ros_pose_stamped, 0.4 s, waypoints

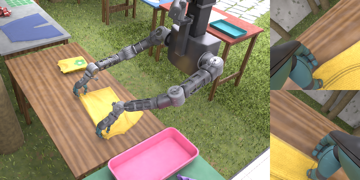R 666 -397 33, 0 0 -100, 99 -14 0, 37, tips 15 21 124, 21 72 125, 4 73 125, -12 72 122. L 723 23 32, 0 0 -100, -99 14 0, 36, tips 15 -21 124, 21 -73 125, 4 -72 125, -12 -72 121. Base. Camera 1296 1011 1335, -49 -60 -63, -80 59 6
right_pose: {position: {x: 0.6663, y: -0.3973, z: 0.0325}, orientation: {x: 0.754, y: 0.657, z: 0.002, w: 0.001}}
right_gripper: {position: 0.0369}
right_thumb: {thumb_x: 0.0154, thumb_y: 0.0208, thumb_z: 0.1243}
right_index: {index_x: 0.0208, index_y: 0.0723, index_z: 0.1255}
right_middle: {middle_x: 0.0037, middle_y: 0.0730, middle_z: 0.1254}
right_ring: {ring_x: -0.0125, ring_y: 0.0724, ring_z: 0.1218}
left_pose: {position: {x: 0.7227, y: 0.0229, z: 0.0315}, orientation: {x: -0.658, y: 0.753, z: 0.002, w: 0.001}}
left_gripper: {position: 0.0361}
left_thumb: {thumb_x: 0.0148, thumb_y: -0.0214, thumb_z: 0.1239}
left_index: {index_x: 0.0207, index_y: -0.0727, index_z: 0.1251}
left_middle: {middle_x: 0.0036, middle_y: -0.0723, middle_z: 0.1253}
left_ring: {ring_x: -0.0123, ring_y: -0.0725, ring_z: 0.1212}
base: {forward: 0.0000, left: 0.0000, turn_left: 0.000}

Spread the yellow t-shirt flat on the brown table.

right_pose: {position: {x: 0.6658, y: -0.4024, z: 0.0766}, orientation: {x: 0.754, y: 0.657, z: 0.002, w: 0.001}}
right_gripper: {position: 0.0372}
right_thumb: {thumb_x: 0.0154, thumb_y: 0.0201, thumb_z: 0.1244}
right_index: {index_x: 0.0209, index_y: 0.0729, index_z: 0.1252}
right_middle: {middle_x: 0.0040, middle_y: 0.0730, middle_z: 0.1255}
right_ring: {ring_x: -0.0125, ring_y: 0.0729, ring_z: 0.1223}
left_pose: {position: {x: 0.7230, y: 0.0287, z: 0.0750}, orientation: {x: -0.658, y: 0.753, z: 0.002, w: 0.001}}
left_gripper: {position: 0.0359}
left_thumb: {thumb_x: 0.0147, thumb_y: -0.0210, thumb_z: 0.1240}
left_index: {index_x: 0.0207, index_y: -0.0726, index_z: 0.1251}
left_middle: {middle_x: 0.0038, middle_y: -0.0727, middle_z: 0.1249}
left_ring: {ring_x: -0.0124, ring_y: -0.0718, ring_z: 0.1218}
